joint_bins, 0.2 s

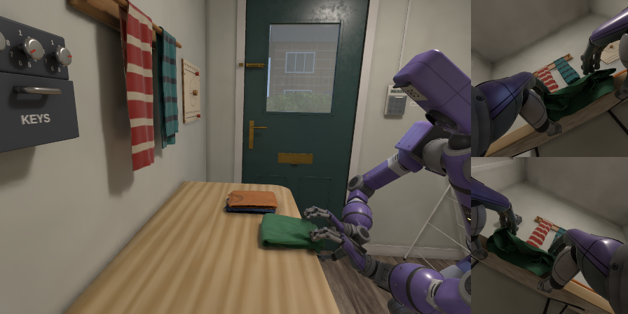R joints 66 40 -87 103 -87 -74 123, 528 -70 5, 96 20 -21, 21 3 98, 66, tips 15 7 124, 21 88 125, 4 88 125, -13 89 122. L joints 78 36 -102 101 -78 -85 123, 537 55 4, 96 -19 -21, -21 2 -98, 67, tips 15 -7 124, 21 -88 125, 4 -88 125, -12 -87 122. Torso joints 337. Base. Camera 760 788 449, 5 -98 -21, -100 -6 2

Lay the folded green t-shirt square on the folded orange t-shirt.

133 129 124 130 131 126 127 143 128 133 128 128 125 128 128 125 128 128 125 128 129 129 129 130 129 129 127 120 129 114 127 128 137 128 128 132 128 128 131 128 127 128 128 128
